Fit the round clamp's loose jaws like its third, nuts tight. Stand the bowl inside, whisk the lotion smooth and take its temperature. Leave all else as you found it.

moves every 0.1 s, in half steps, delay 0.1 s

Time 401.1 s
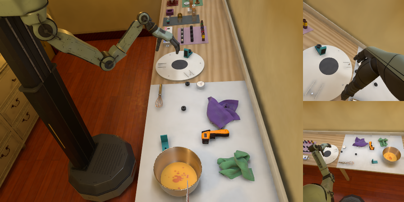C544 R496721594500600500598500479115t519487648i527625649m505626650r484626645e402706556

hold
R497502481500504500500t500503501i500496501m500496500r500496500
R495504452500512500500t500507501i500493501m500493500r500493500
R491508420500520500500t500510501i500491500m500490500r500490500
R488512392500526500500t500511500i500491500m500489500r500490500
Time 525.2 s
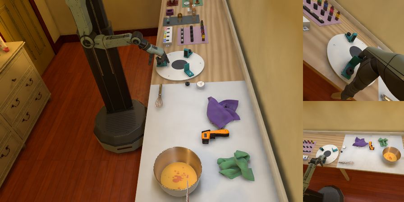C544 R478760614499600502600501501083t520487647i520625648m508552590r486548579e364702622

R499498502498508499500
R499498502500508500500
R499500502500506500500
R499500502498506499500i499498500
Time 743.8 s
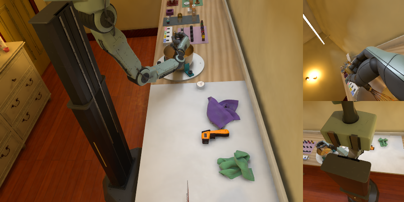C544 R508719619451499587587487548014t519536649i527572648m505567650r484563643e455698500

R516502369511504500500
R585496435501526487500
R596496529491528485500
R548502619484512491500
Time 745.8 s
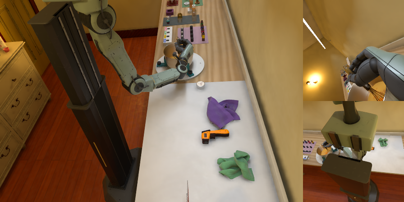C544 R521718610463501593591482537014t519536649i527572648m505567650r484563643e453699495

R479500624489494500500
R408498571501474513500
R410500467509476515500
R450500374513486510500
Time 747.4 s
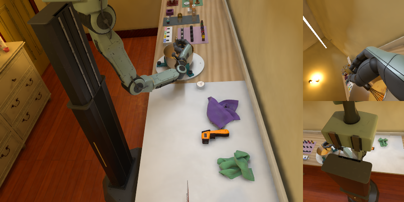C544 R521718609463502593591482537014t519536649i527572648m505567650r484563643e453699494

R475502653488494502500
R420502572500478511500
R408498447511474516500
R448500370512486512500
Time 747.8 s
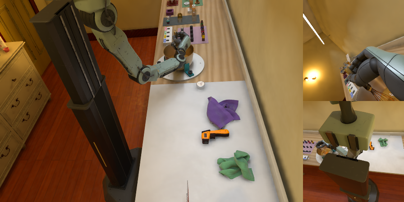C544 R508719618451498587587488548014t519536649i527571648m505567650r484563643e454698499

R532496361510510498500
R584500428501524487500
R582502547490522487500
R557502630485516489500
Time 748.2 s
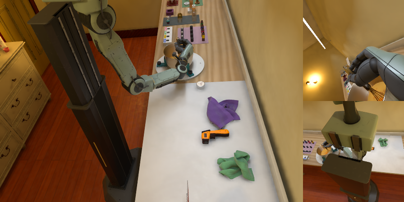C544 R521719609463502593591482537014t519536649i527572648m505567650r484563643e453699494

R482500625491496500500
R410500576499476513500
R408498475506474516500
R447498381512484512500
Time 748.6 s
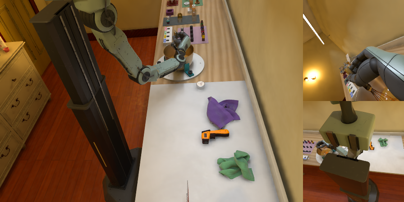C544 R510718624453501588587487547014t519536649i527571648m505567650r484563643e455698501

R497502361512498503500
R568500418504520491500
R601500505494530484500
R563500600488518488500
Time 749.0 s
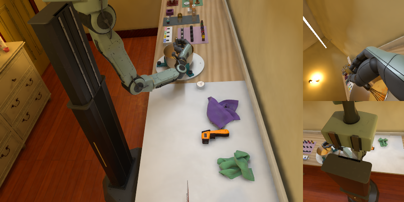C544 R520718607462501593591482537014t519536649i527571648m505567650r484563643e452700493

R509500650486504496500
R440500592494484508500
R391500494505470518500
R430500400512480512500
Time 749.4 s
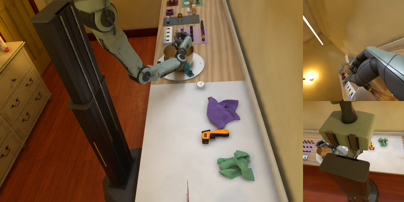C544 R510719625453502588588487547014t519536649i527571648m505567650r484563643e455698501

R500498345514500504500
R559500399505516493500
R602500516492530483500
R569500611486520487500
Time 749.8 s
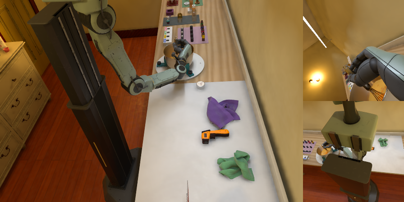C544 R521718608463501593591482537014t519536649i527571648m505567650r484563643e453700494

R487502656487496501500
R427502588498480510500
R406498461511474516500
R436500376514482513500
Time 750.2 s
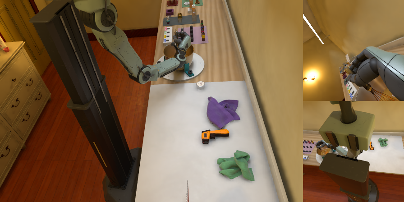C544 R510719624453500588587487547014t519536649i527571648m505567650r484563643e455698500

R520496360511506500500
R579498414502522490500
R586502533491524485500
R565502626484520487500
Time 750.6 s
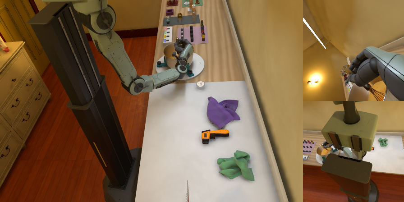C544 R521718609462501593591482537014t519536649i527571648m505567650r484563643e453699494

R488500632489498500500
R411500583499476513500
R408500480506474516500
R444500384512484512500
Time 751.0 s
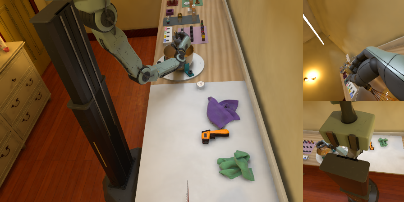C544 R509719621452500588587487548014t519536649i527571648m505567650r484563643e456698501

R495500361514498504500
R566498413504518491500
R599500497494528484500
R565502592488520488500
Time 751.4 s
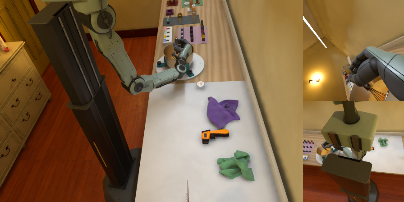C544 R520718607462500592591482538014t519536649i527571648m505567650r484563643e452700493

R514502648485506495500
R448498599493486506500
R394498508505470518500
R423502412513478516500
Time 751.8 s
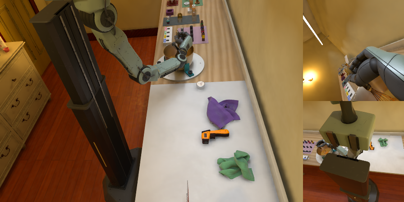C544 R509719623452500588587488548014t519535649i527571648m505567650r484563643e456697502

R489498349515496505500
R547500387507514494500
R589500502493526486500
R586500564489524486500
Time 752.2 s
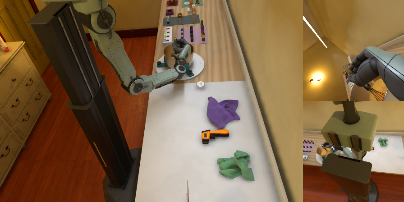C544 R519718607461500592591483538014t519536649i527571648m505567650r484563643e452700493

R545500546492512492500
hold
hold
hold
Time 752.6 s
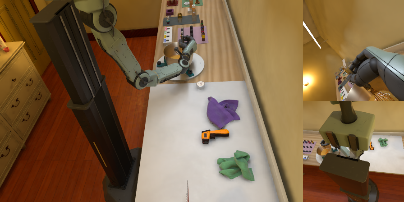C544 R524719613466504594592481534014t519536649i527571648m505567650r484563643e455699497

R500500500500502500500
hold
hold
hold
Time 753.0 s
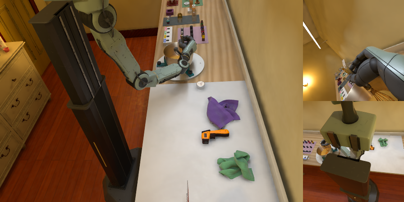C544 R525719614467505594592481534014t519536649i527571648m505567650r484563643e455699497

hold
hold
hold
hold
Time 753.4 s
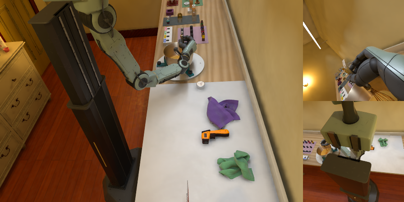C544 R524719613467504594592481534014t519536649i527571648m505567650r484563643e455699497

R473500571497492503500
R443498621494482508500
R421498546502476512500
R412506431511474516500
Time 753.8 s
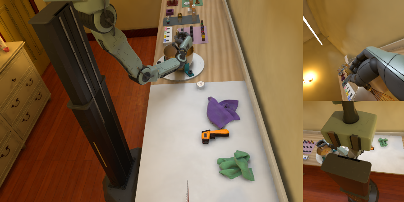C544 R511719624454502589588487546014t519536649i527571648m505567650r484563643e457697503

R465504369513490510500
R548494360511514496500t500528491i500492497
R584496447499524487500
R581502575487524485500
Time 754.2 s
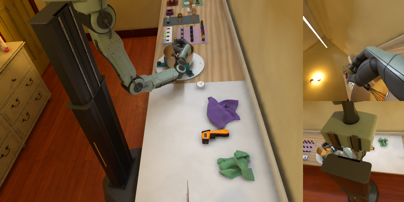C544 R518718604460499592590483539014t519536649i527571648m505567650r484563643e451700492

R541502640484512491500
R457502623491488505500
R404500550503474514500
R420496439511478514500
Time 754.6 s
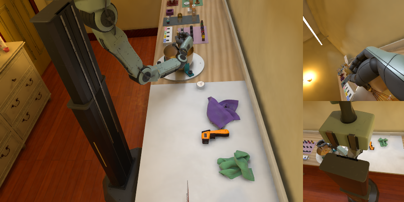C544 R513719628455503589588486545014t519536649i527572648m505567650r484563643e457697503

R453498362515486511500
R520500378509504500500
R593500438499526487500
R595500533491526485500
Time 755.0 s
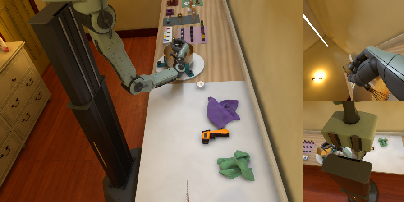C544 R517718605459499591590483540014t519536649i527572648m505567650r484563643e451700492

R546502620486514492500
R491498640487500499500
R425498568498480510500
R396500472510470517500
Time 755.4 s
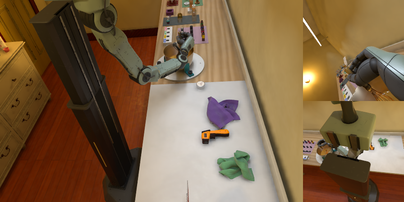C544 R516719627458504590589485543014t519536649i527572648m505567650r484563643e458696503

R444502384514484513500
R511498345512502503500
R570500424502520490500
R603500538490530483500
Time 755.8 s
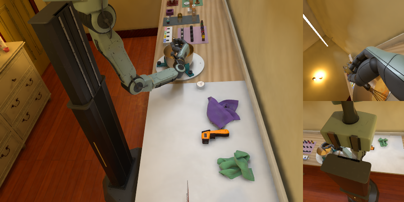C544 R515718605458498591590484541014t519536649i527572648m505567650r484563643e450700491

R552500625485516489500
R473502652488492503500
R420500559501478513500
R402498435513472516500
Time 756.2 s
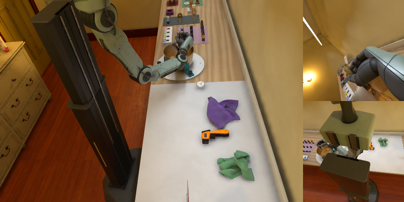C544 R514719628456503590589486544014t519536649i527572648m505567650r484563643e457697503

R456500365514488508500
R545496356509514495500
R587500446498524488500
R584502574489524486500
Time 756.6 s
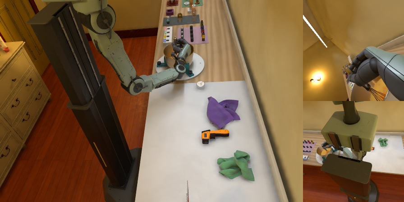C544 R518718604460499592590483539014t519536649i527572648m505567650r484563643e450700491

R543500637486512492500
R460500622491488505500
R406500555501474513500
R419498445510478513500
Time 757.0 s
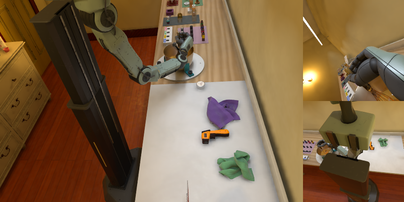C544 R513719628455503589588486545014t519536649i527572648m505567650r484563643e457697503

R452500365515486511500
R519500377511504500500
R591498433501526487500
R595498528491528485500
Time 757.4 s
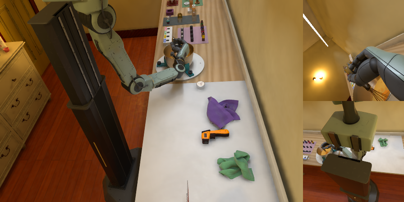C544 R517718605459498591590483540014t519536649i527572648m505567650r484563643e451700492

R549502617484514491500
R496500640487500499500
R427498573498480510500
R396500479508470517500
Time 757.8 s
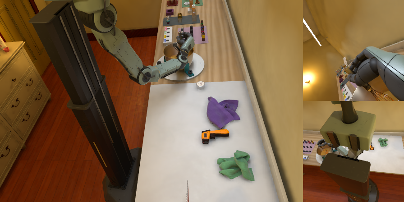C544 R516719627458504590589485543014t519536649i527572648m505567650r484563643e458696503

R442500387514484513500
R506498346514502502500
R568500418502520490500
R606500533490530483500
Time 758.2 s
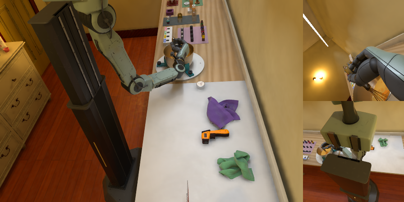C544 R515718605458498591590484541014t519536649i527572648m505567650r484563643e450700491

R558500623485516489500
R477502653488494503500
R416500562499478513500
R399498436513472516500
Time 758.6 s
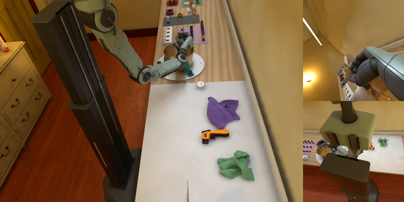C544 R514719628456504590589486544014t519536649i527572648m505567650r484563643e457697503

R460500361514490508500
R548496355511514496500
R585498454498524488500
R585502581487524485500
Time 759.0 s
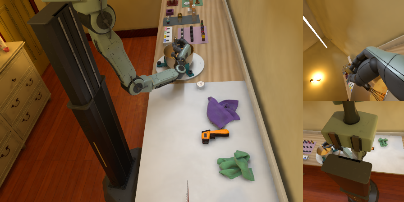C544 R518718604461499592591483539014t519536649i527572648m505567650r484563643e450700491

R539502637486510492500
R453500623493486506500
R407498549501474513500
R422496438510478513500
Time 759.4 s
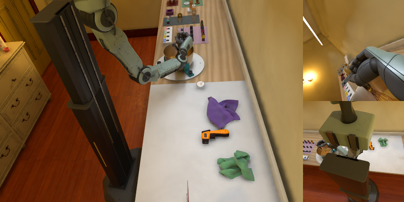C544 R513719628455503589588486545014t519536649i527572648m505567650r484563643e457697503

R454500364515486511500
R522500379509506500500
R593500436499528487500
R592500534491526485500
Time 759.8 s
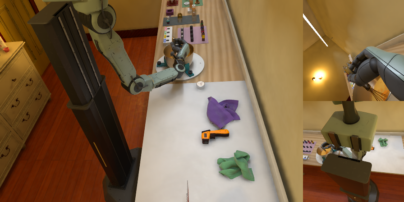C544 R520719606462500593591482537014t519536649i527572648m505567650r484563643e450700491

R547502623486514492500
R493498637489498500500
R422498569500478511500
R397500475508472517500t499528490
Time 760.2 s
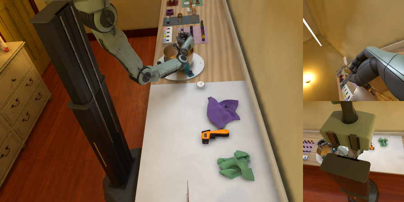C544 R512719626454502589588486546014t519536649i527572648m505567650r484563643e458696503

R446500383513486510500
R510498347513502501500
R571500426502520490500
R604500537489530484500
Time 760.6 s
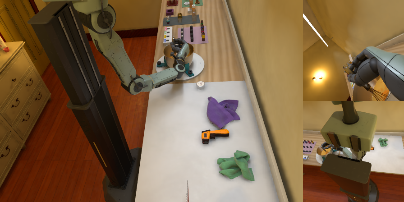C544 R515718605458498591590483541014t519536649i527572648m505567650r484563643e450700491

R551500627484514491500
R473502652488492502500
R417500555502478512500
R401498431513472516500
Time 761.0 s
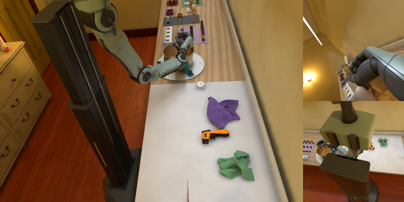C544 R511719625454502589588487546014t519536649i527572648m505567650r484563643e457697503

R465498360514490508500
R551494359509514495500
R588500464498526488500
R588502589487526485500
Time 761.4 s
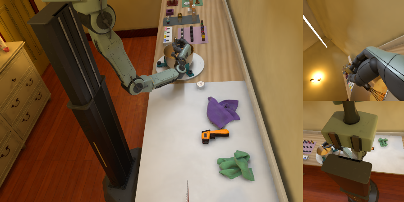C544 R518718605461499592591483539014t519536649i527572648m505567650r484563643e451700492

R529502639485508494500
R442500623492484508500
R407498534503474514500
R426496420512480512500
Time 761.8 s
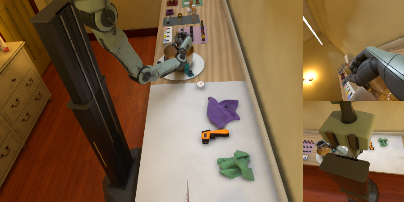C544 R512719627455503589588486545014t519536649i527572648m505567650r484563643e457697503

R462502361516488509500
R531500394507508499500
R590498450498526488500
R574500486497520488500
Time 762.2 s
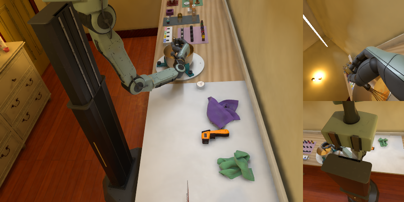C544 R517718606459499591590483540014t519536649i527572648m505567650r484563643e450700492

R529502498498508495500
hold
hold
hold
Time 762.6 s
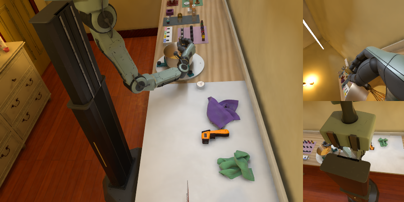C544 R521718605462500593591482537014t519536649i527572648m505567650r484563643e451700492

hold
R502500501
hold
hold
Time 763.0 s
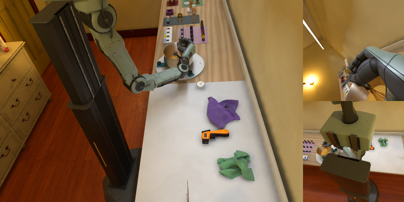C544 R521719605462500593591482537014t519536649i527572648m505567650r484563643e451700492

hold
hold
R500500500
hold
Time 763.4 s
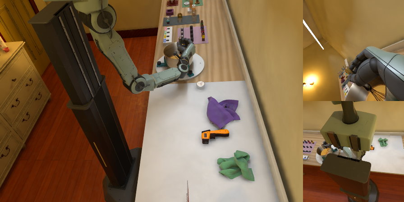C544 R521718605462500593591482537014t519536649i527572648m505567650r484563643e451700492

hold
R509498569493504497500
R518498639487506494500
R477498623490494502500
